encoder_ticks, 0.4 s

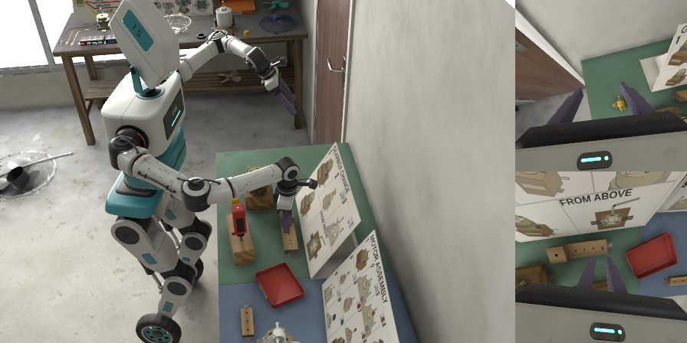R joints 84 29 -86 67 -95 89 39, 577 -206 118, -1 0 -100, -2 -100 0, 24. L joints 102 66 -87 117 -108 84 60, 524 317 279, 53 8 -85, 16 -99 0, 90. Torso joints 349. Base. Camera 777 -1526 1456, -17 76 -63, 98 18 -4
3001,2378,1072,2807,967,3063,2488,24,3204,2800,1056,3380,823,2998,2733,90,349,0,0,2048

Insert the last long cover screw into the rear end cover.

2979,2377,1065,2801,953,3035,2473,24,3204,2800,1056,3379,823,2998,2733,90,349,0,0,2048
